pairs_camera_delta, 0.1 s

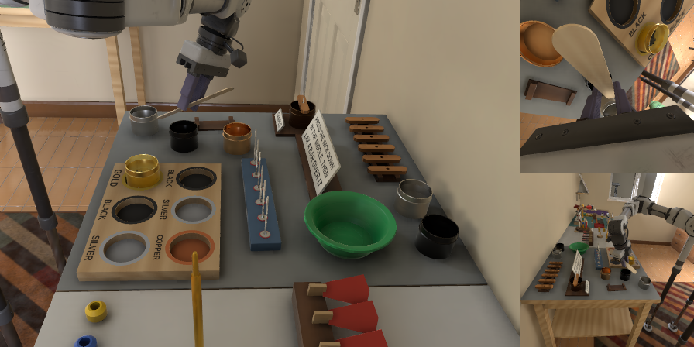R -146 -142 936, -41 85 33, -50 9 -86, 23. Base. Camera 529, 5 -82 -57

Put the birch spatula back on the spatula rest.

position x=+5 y=+0 z=+22 rotation rx=+5.8 ry=-8.0 rz=+0.6 grip=-23 | base forward=+0 left=+0 turn_left=+0.0
